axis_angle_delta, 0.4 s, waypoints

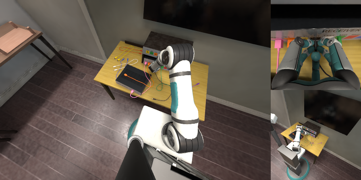R 704 253 814, 68 0 -74, -60 -59 -55, 20, tips 0 -22 147, 21 -7 146, 8 6 144, 12 -17 93, -10 -5 145. Base. Camera 0 211 1637, 39 16 -91, 37 -93 0

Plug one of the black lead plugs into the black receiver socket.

position: 0.6 0.0 0.1; rotation: 0.80 -0.09 -0.60 0.1; gripper: 1.6; thumb: 0.0 0.0 0.0; index: 0.0 0.0 0.0; middle: -1.2 -1.0 -1.0; ring: 0.0 0.0 0.1; little: 1.3 0.8 -1.0
